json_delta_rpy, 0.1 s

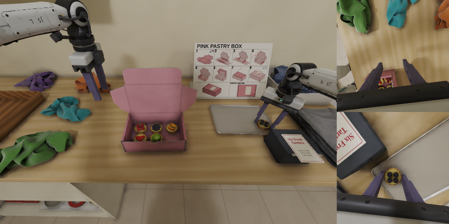R 590 -445 22, 0 0 -100, 69 73 0, 56. L 610 273 184, 1 4 -100, 100 -1 1, 64. Base. Camera 153 1 505, 73 1 -69, 1 -100 0

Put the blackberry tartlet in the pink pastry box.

{"right": {"position": {"x": -1.0, "y": 2.0, "z": 16.0}}}
